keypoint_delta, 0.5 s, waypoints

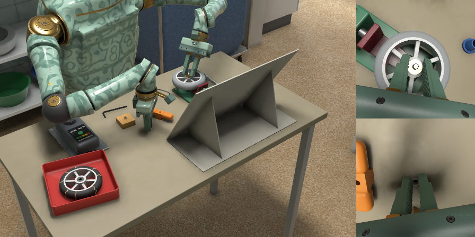R -112 966 1264, 0 100 0, -18 0 -98, 12. L 29 896 1494, -29 82 -50, -87 0 50, 21. Camera 1799, -1 60 80, 100 1 0

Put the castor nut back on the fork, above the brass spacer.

R500498500498501488502501512 L500500500486500508515500491
